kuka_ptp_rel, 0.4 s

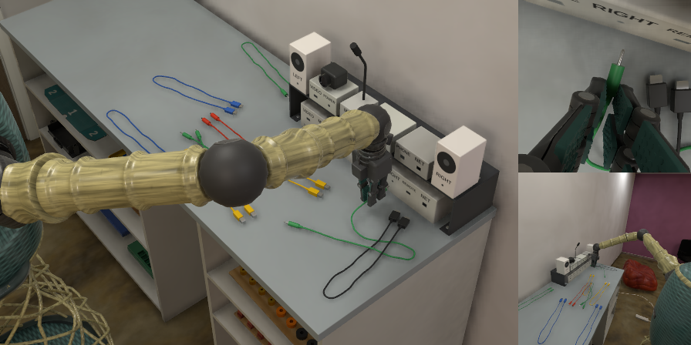R joints 128 55 29 87 -68 -59 19, 793 -561 904, 11 0 -99, -6 -100 0, 10. Torso joints 612. Base. Camera -214 -1402 2202, 45 57 -68, 76 -65 -4

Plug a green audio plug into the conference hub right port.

PTP_REL {A1 -1.50, A2 -1.63, A3 0.73, A4 -1.75, A5 1.26, A6 0.32, A7 -0.41}
GRIP(0.1)
